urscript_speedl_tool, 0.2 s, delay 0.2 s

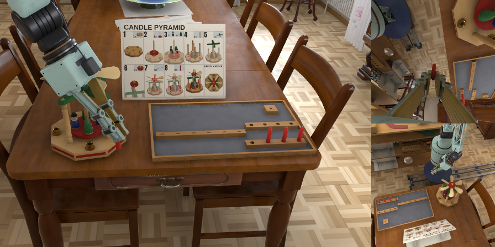R -159 595 812, 51 85 -12, 27 -3 96, 12. Base. Camera 1544, 2 57 82, 100 -4 0

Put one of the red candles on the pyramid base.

speedl(in_tool([0.254, -0.029, -0.113, -0.01, 0.00, -0.02]), a=5)
rq_move(255)
set_base([0.000, 0.000, 0.00])
